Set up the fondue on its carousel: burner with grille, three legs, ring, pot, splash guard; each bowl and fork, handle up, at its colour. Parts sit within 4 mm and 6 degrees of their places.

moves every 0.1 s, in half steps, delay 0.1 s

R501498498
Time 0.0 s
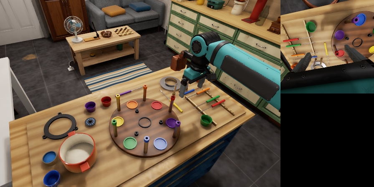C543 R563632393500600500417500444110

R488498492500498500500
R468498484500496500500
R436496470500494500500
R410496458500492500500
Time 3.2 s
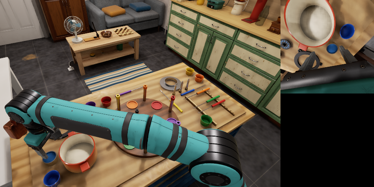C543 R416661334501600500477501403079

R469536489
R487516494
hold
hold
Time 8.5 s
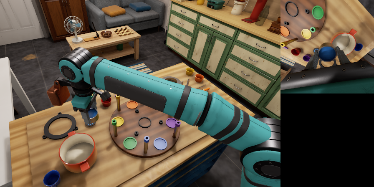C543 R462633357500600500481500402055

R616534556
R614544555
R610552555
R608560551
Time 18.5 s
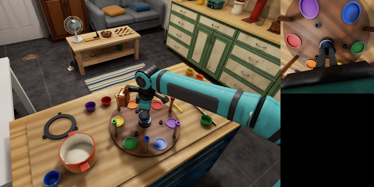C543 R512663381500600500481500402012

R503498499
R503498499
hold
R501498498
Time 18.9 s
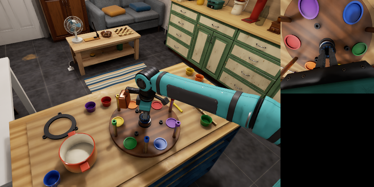C543 R512664381500600500481500402012

hold
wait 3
R506500499501500506500
R508502498502500508500
R508506498503500509500
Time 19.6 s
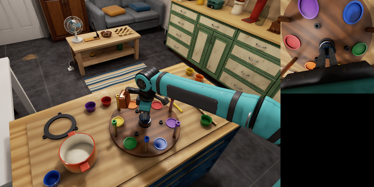C543 R512664381499600500481500402012

R506508499501500506500
R503512499
R502512501
R503512499
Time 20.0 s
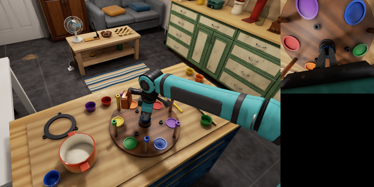C543 R513666381495600501481500402012

R503508499
hold
hold
R501500498500500500517
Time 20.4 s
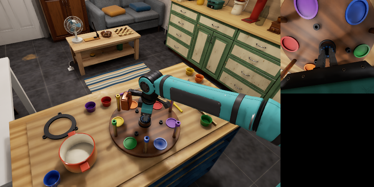C543 R513668381495600501481500402012

hold
hold
hold
hold
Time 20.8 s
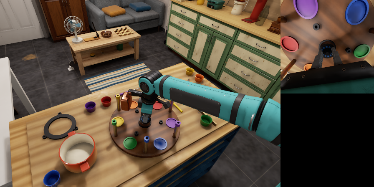C543 R512668381495600501481500402029

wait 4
R501498498
hold
hold
R503476499
R507452504
R521436526500504500500
R540438552500508500500
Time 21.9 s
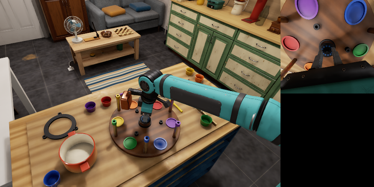C543 R513663381495600501481500402029

R562456581501512498500
R575470597499512497503
R584480605499512497500
R585484608499514497500
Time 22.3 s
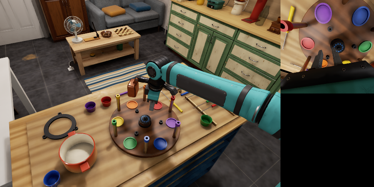C543 R523656395496600501475500403032

R585484608499514497500
R585484608501514496500
R585486608501514496500
R585486608502514497500
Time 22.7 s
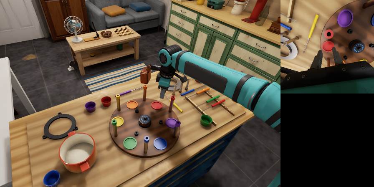C543 R538654414498600500467499406032

R583486607501514498500
R581486603499512497500
R567486584499510497500
R549490563501508498500
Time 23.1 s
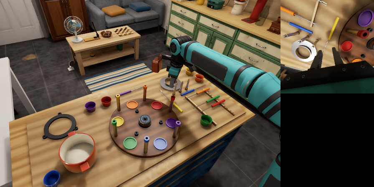C543 R553651432499600500459499409032

R529492533
R515496514501502498500
R503496502
hold
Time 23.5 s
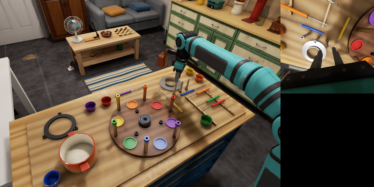C543 R558651439499600500457500410032

hold
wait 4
R499498497
R498498496
hold
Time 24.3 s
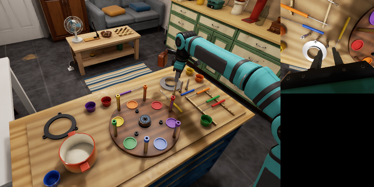C543 R558651439500600500457500410032

hold
hold
R501516498
R501536498
R499560497
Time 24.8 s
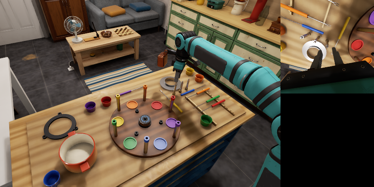C543 R558652439500600500457500410032

R499570497
R499568497
R501558498
R501540498
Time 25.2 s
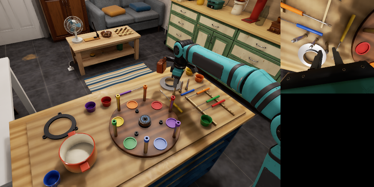C543 R558664439500600500457500410032

R501526498
hold
R499504497
hold
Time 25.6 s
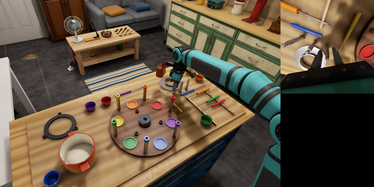C543 R558669439500600500457500410032

hold
R501496498500500500468
hold
hold
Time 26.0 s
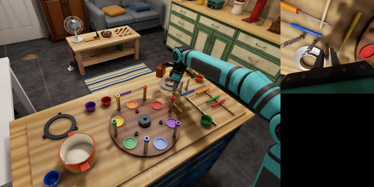C543 R558669439500600500457500410011

hold
R499486497
R499468497
R489448491
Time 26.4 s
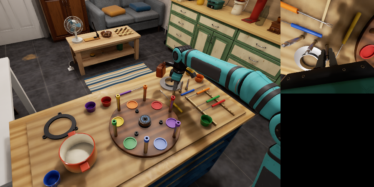C543 R558667439500600500457500410011

R472438477
R445442457
R416460435
R398476422
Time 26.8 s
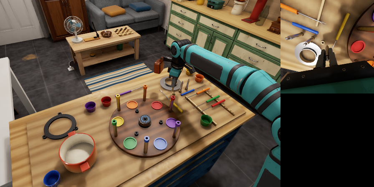C543 R550658433500600500457500410011

R388486415
R388488415
R388488415
R388488415
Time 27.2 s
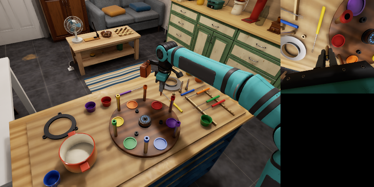C543 R530656419500600500457501410011

R388488415
R388490415
R390492416
R409506431
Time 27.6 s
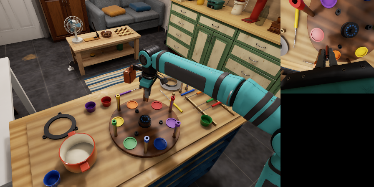C543 R510655404500600500457501410011

R440528453
R472536477
R491526492
hold
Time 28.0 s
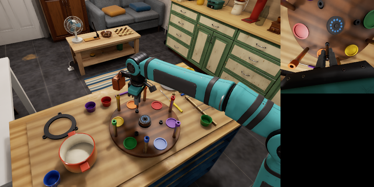C543 R501660398500600500456500410011

hold
R503498499
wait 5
R504496501
hold
hold
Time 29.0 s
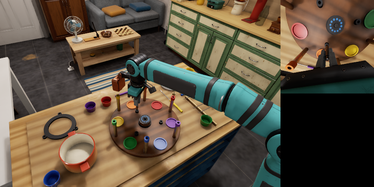C543 R501660399500600500457500410011

hold
hold
R501500498
R501504498
R503508499
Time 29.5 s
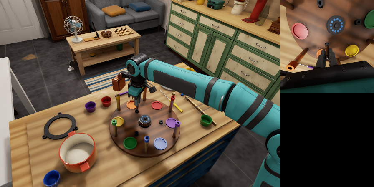C543 R502660399500600500457500410011

R502510501
R502510501
R501510498
R501512498
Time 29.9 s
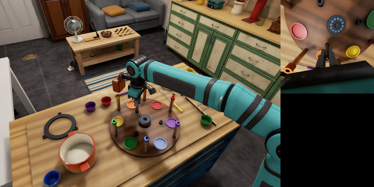C543 R502663399500600500457500410011

R503512499
R503510499
R503506499
hold
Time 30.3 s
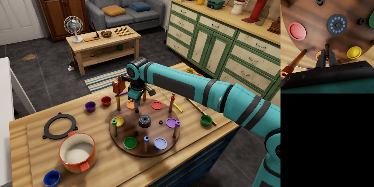C543 R502665399500600500457500410011

hold
hold
R501498498500500500517
hold
hold
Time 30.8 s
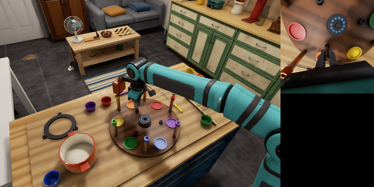C543 R501665399500600500457500410028

hold
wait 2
R503476499
R503454499
R504430501
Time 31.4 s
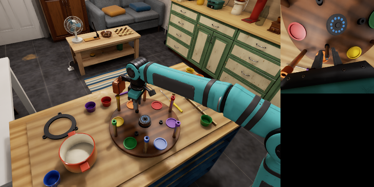C543 R502662399500600500457500410028

R509422504
R530424517
R554436535
R581460555
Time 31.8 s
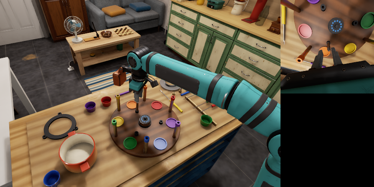C543 R505649401500600500457500410028

R598484566500500500503
R605498573
R607504574
R607504574
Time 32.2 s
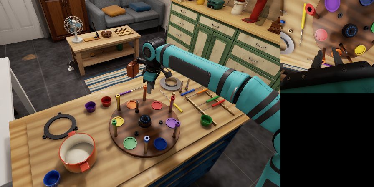C543 R523648413499600500457500410031

R608504573
R608504573
R608504573
R607504574
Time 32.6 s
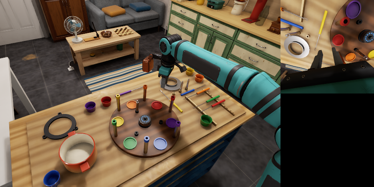C543 R542649426499600500457499410031

R605504573501500498503
R605504573
R601504568
R584502557
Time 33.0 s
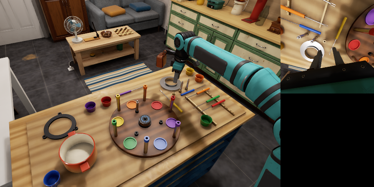C543 R560650439499600500457499410034

R564500541
R535498523
hold
R503498499
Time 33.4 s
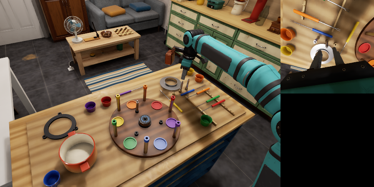C543 R569650445500600500457500410034

hold
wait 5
R498496496
hold
hold
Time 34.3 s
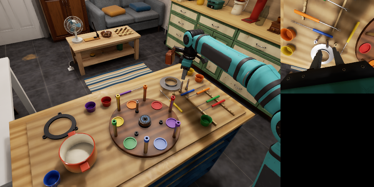C543 R569651445500600500457500410034

R499498497
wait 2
R499516497
R501536498
R501560498
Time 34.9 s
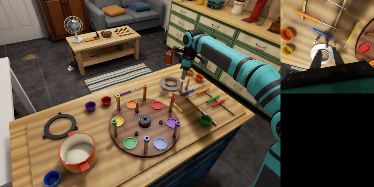C543 R569652445500600500457500410034

R500570500
R499570497
R499558497
R499540497
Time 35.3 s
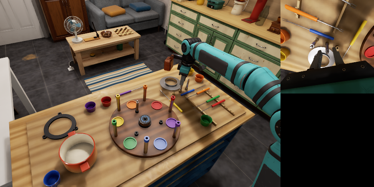C543 R569664445500600500457500410034

R499524497
hold
R499502497
hold
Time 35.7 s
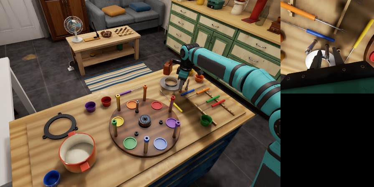C543 R568669445500600500457500410034

hold
R501498498500500500466
hold
hold
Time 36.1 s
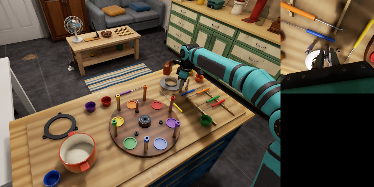C543 R569669445500600500457500410011

hold
R499486497
R499470497
R495450490
R485436479
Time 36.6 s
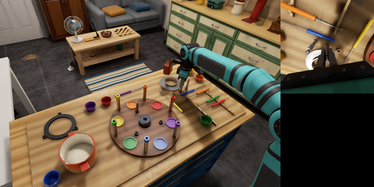C543 R568667445500600500457500410011

R466438457
R445452431
R429468411
R422474399
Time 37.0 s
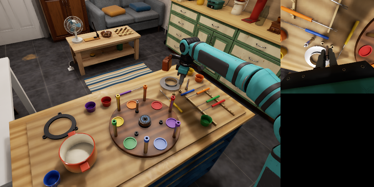C543 R562657437500600500456500410011

R421480398
R419480397
R419484397
R419482397
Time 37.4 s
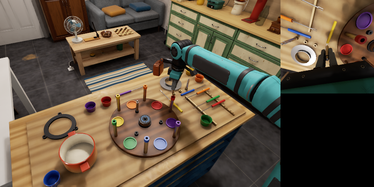C543 R548654420500600500457501410011

R421484398
R421486398
R421490398
R419490397
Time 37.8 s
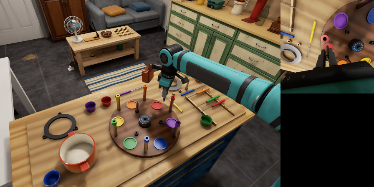C543 R533652402500600501457501410011

R419492397
R419496397
R421500398
R421504398
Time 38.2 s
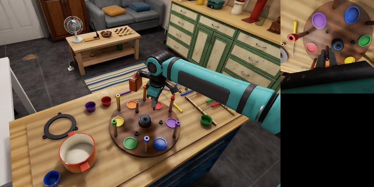C543 R519651384500600501457501410011

R421510401
R425520403
R439532422
R463542450
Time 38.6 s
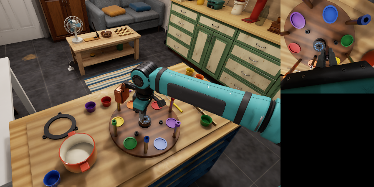C543 R505653367500600501457501410011

R484540477
R496526495
hold
R502500501500500500500
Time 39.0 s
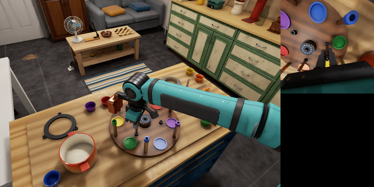C543 R501660363500600500457500410011

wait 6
R504498501
hold
hold
hold
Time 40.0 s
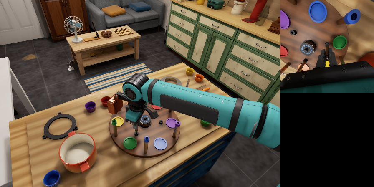C543 R501660363500600500457500410011

hold
R503500499
R503504499
R503508499
R503510499
R503512499
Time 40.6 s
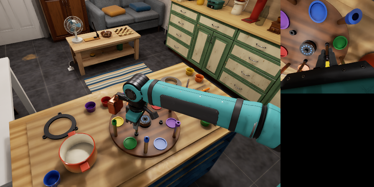C543 R501661363500600500457500410011

R503512499
R503512499
R503512499
R503508499
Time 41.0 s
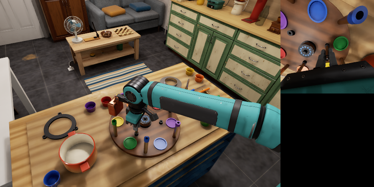C543 R501664363500600500457500410011

R503504499
hold
hold
hold
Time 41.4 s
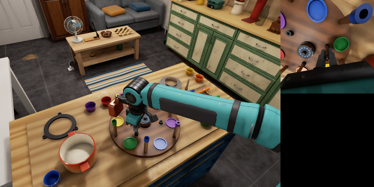C543 R501665363500600500457500410011

R503498499500500500517
hold
hold
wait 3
R503476499
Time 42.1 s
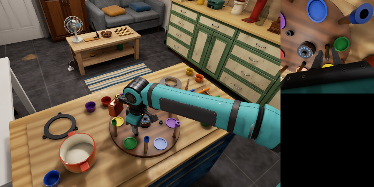C543 R501665363500600500457500410028

R503452499
R504428501
R508418505
R522420524
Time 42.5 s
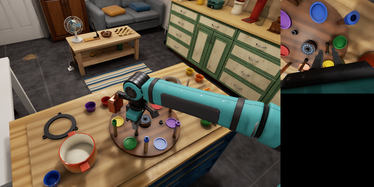C543 R502655364500600500457500410028

R542426546
R564448570
R579466587500500500503
R587482597
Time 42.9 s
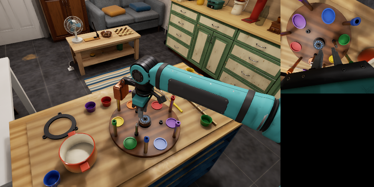C543 R511645374500600500457500410031

R589488598
R589492598
R589492598
R590496599
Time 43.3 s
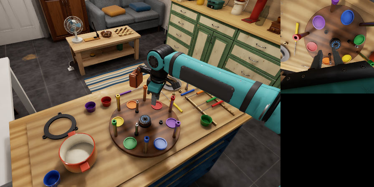C543 R526644391500600500457499410031

R590498599
R590500599
R588502600
R589506598
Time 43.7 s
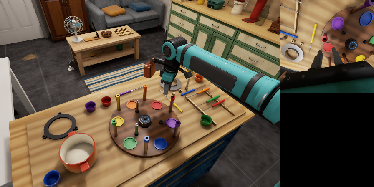C543 R542644409500600499457499410031

R589508598501500498503
R589510598
R588512600
R586514599
